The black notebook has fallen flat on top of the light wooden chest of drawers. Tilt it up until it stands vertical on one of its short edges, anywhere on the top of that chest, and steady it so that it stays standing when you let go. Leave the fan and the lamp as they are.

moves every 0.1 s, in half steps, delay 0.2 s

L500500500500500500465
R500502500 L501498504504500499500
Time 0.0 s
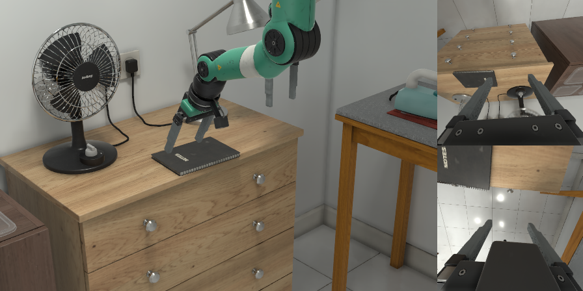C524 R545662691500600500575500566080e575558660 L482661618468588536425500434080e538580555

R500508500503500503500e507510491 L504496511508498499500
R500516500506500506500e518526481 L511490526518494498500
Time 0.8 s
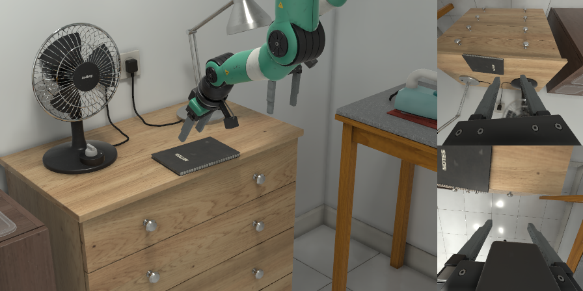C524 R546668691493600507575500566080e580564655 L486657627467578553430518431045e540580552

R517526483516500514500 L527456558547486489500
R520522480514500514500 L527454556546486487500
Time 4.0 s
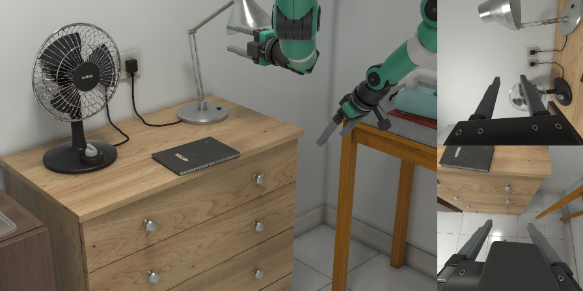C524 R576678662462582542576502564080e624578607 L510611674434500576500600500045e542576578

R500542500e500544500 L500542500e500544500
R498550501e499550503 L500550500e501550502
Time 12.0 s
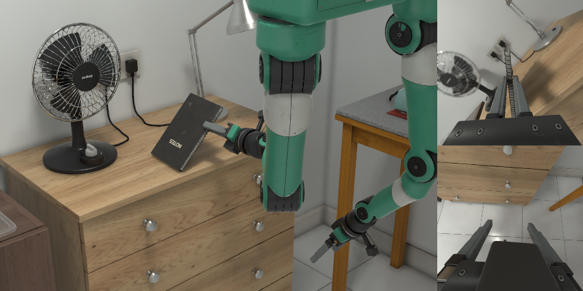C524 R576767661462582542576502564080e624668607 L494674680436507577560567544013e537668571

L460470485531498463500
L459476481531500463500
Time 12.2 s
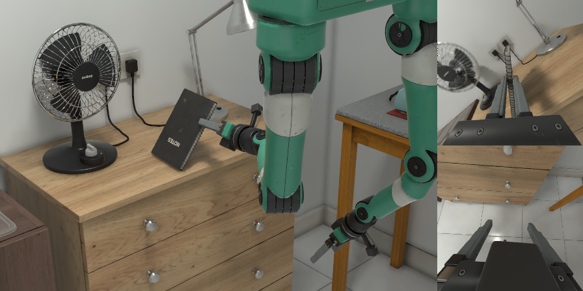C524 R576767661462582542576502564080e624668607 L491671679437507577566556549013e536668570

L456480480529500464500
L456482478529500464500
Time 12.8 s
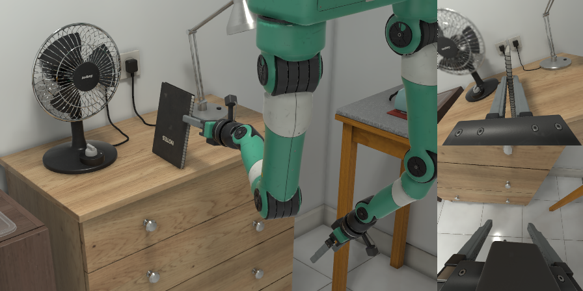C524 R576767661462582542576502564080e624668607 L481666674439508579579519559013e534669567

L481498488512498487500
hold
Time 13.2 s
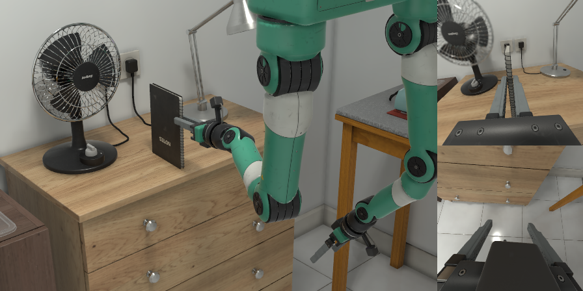C524 R576767661462582542576502564080e624668607 L476666670440508579580501560013e534669564

hold
hold
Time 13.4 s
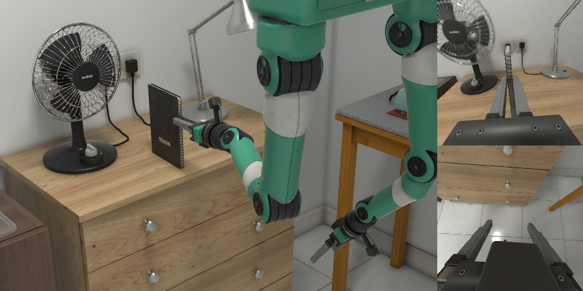C524 R576767661462582542576502564080e624668607 L476666670440508579580499561013e534669564

hold
L500502500
L500506500
L500512500
L500516500501500502500
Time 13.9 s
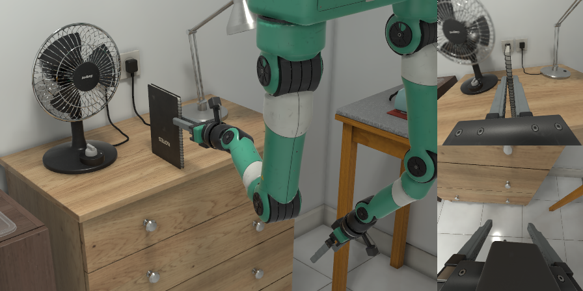C524 R576767662462582542576502564080e624668607 L476666670440508579579499561013e534669564

L500498500
hold
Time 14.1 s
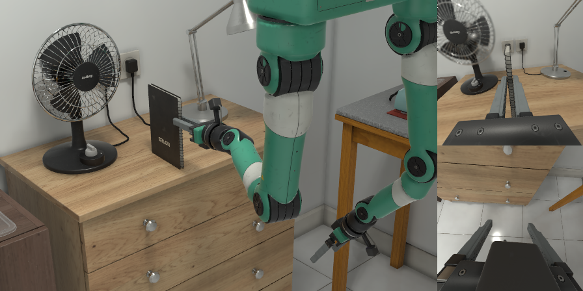C524 R576767661462582542576502564080e624668607 L476666670439507579579499561013e534669564

hold
hold
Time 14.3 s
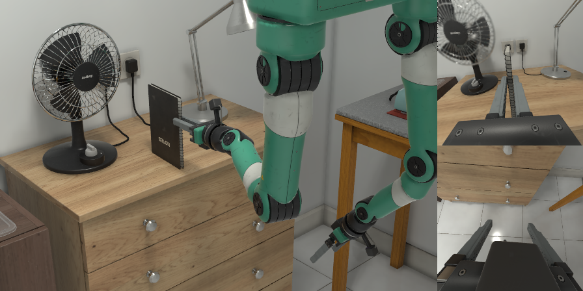C524 R576767662462582542576502564080e624668607 L476666670439506579579500561013e534669564

L500500500
hold
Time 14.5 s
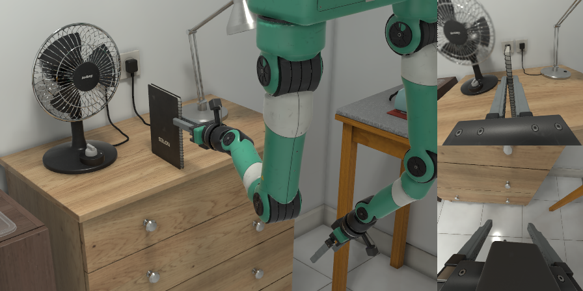C524 R576767662462582542576502564080e624668607 L476666670439506579579500561013e534669564

L500500500499500498527
hold
hold
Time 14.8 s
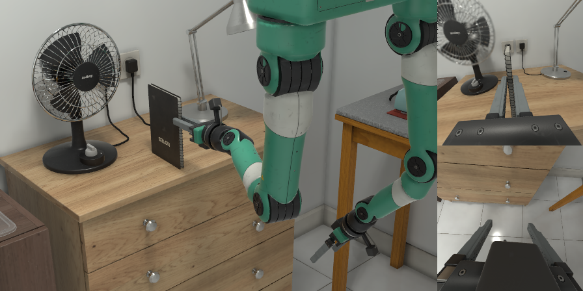C524 R576767662462582542576502564080e624668607 L476666670439506579579500561013e534669564

L500502500
hold
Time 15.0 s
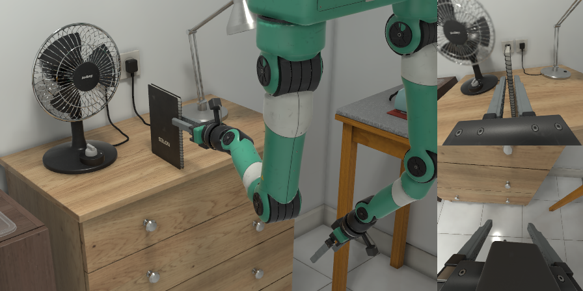C524 R576767662462582542576502564080e624668607 L476666670439507579579499561025e534669564

hold
L502500495500500500530
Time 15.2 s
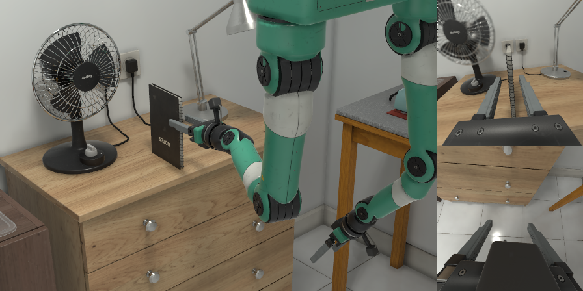C524 R576767662462582542576502564080e624668607 L476666670440507579579499561040e534669564

L510498486
L523498468
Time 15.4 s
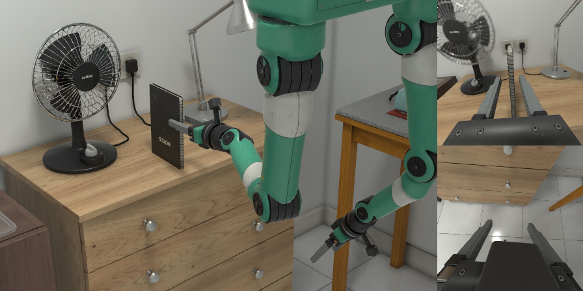C524 R576767662462582542576502564080e624668607 L476666670440507579579499561040e534669564

L539496448
L552496432
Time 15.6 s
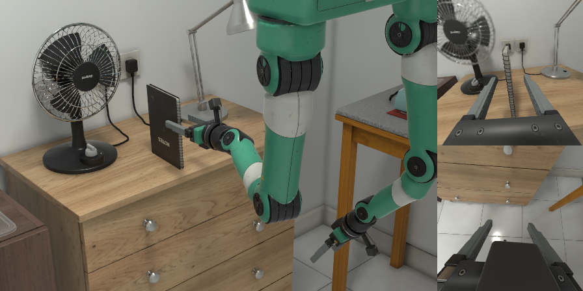C524 R576767662462582542576502564080e624668607 L476666669440507579579499561068e534669563

L559494423
L558494426
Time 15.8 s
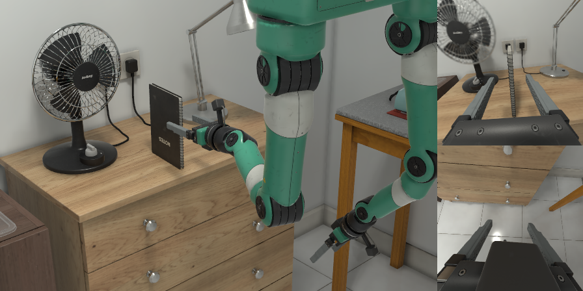C524 R576767662462582542576502564080e624668607 L479666666439507579579499561070e536670560

L550496437
L539496454
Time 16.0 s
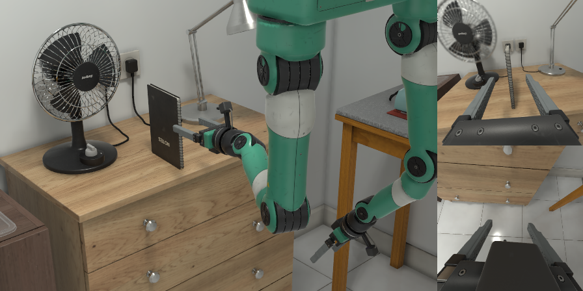C524 R576767661462582542576502564080e624668607 L484665660440508579580499561070e538670553

L522498473
hold
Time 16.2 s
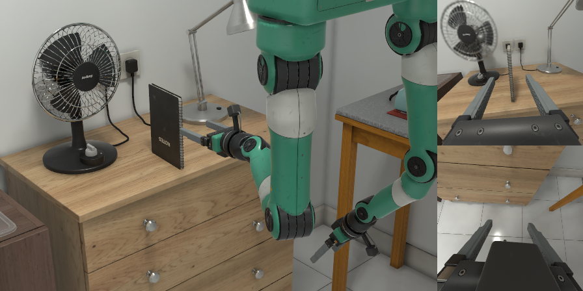C524 R576767661462582542576502564080e624668607 L488665654440508579580499561070e539669546

hold
hold
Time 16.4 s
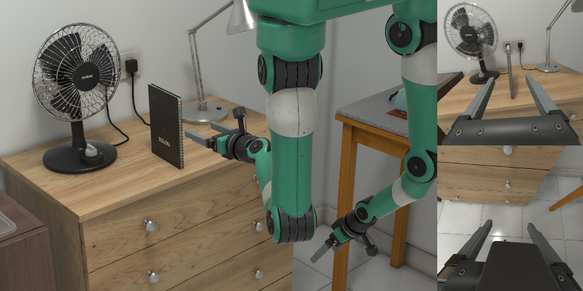C524 R576767661462582542576502564080e624668607 L491665651440507579580499561070e540669543

hold
hold
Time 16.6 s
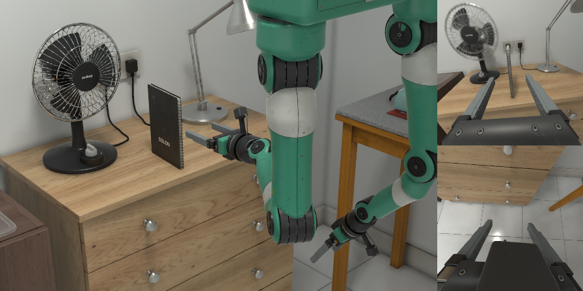C524 R576767662462582542576502564080e624668607 L491665651440507579579499561070e540669542

hold
hold
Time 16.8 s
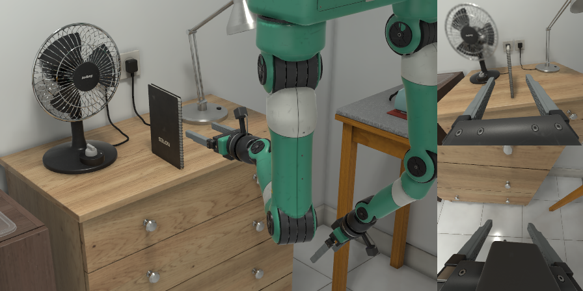C524 R576767662462582542576502564080e624668607 L491665651440507579580499561070e540669542

hold
hold
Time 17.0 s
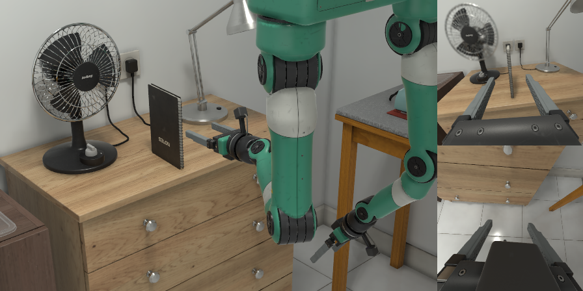C524 R576767662462582542576502564080e624668607 L491665651440507579580499561070e540669542

hold
hold
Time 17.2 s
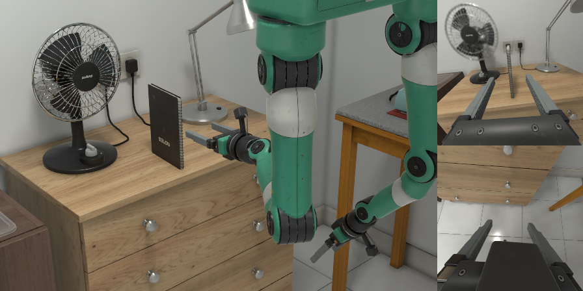C524 R576767662462582542576502564080e624668607 L491665651440507579579499561070e540669542

hold
hold
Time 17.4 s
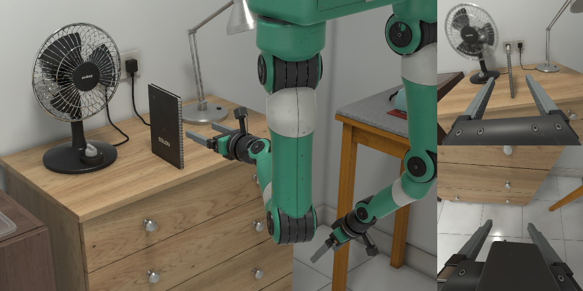C524 R576767662462582542576502564080e624668607 L491665651440507579579499561070e540669542

done
